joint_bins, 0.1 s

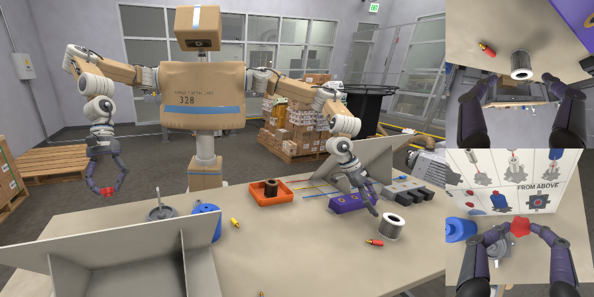R joints 109 27 -124 88 -41 -3 -129, 565 -196 222, 48 20 -85, 24 -97 -10, 29, tips 0 -22 145, 0 23 145. L joints 58 65 -73 76 -57 -45 56, 436 643 105, 29 55 -79, -85 53 6, 78, tips 0 47 146, 0 -47 147. Torso joints 622. Base. Camera 1030 152 540, -93 -5 -37, -5 100 0

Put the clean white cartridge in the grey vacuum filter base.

128 128 128 128 128 128 128 29 128 128 128 128 128 128 130 120 130 110 130 127 129 157 128 128 128 128 128 128 128 128 128 128
